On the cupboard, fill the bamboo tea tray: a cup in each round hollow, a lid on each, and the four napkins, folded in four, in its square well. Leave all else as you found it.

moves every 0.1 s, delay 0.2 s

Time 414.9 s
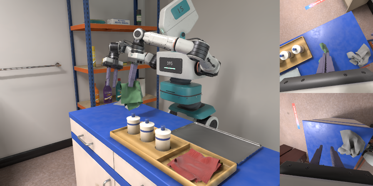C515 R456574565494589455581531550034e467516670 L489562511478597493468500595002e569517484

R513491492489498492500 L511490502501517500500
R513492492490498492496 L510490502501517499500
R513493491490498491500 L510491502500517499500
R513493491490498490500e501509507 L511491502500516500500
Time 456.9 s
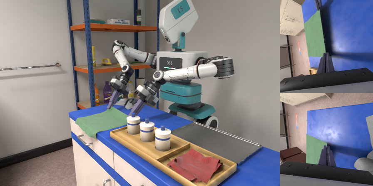C515 R456604539458580457565560547002e463515631 L488603495439578484565560547002e593535471

R516502515501500499500e501497504 L519503511
R515502515 L517502511
R509502510 L512502506500499498500
R502501504501501500500 L505501501
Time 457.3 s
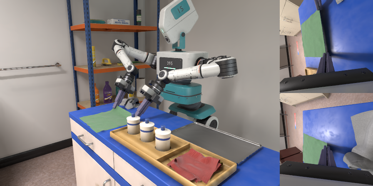C515 R463604544459581457566558548002e463513633 L494604500441579486566558547002e596535470

hold
L501501498
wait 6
R497500500501501500510 L499500497499499500510
R495499499501501500516 L498499496500499500516
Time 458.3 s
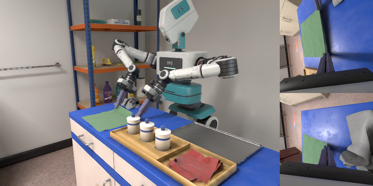C515 R465605546460581458566558548002e463513633 L497605502442580486567557548002e597535470

R496498499 L498499496
R498497500501500500514 L500497497500499499518
R501493501 L502493500
R503489504 L505489502
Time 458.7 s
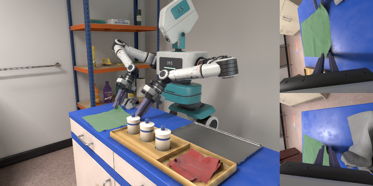C515 R464604546460582459567557548018e463513633 L496604501442580485566557548017e597535470

R507484507 L510484503
R509481509 L513482503
R506487506 L509488502
R502496502500500500503 L503496501500500500503
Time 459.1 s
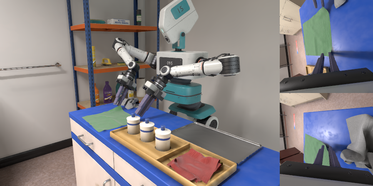C515 R466598548460582459567557548019e464510636 L499598502442580485566557548020e599533470

hold
hold
hold
hold
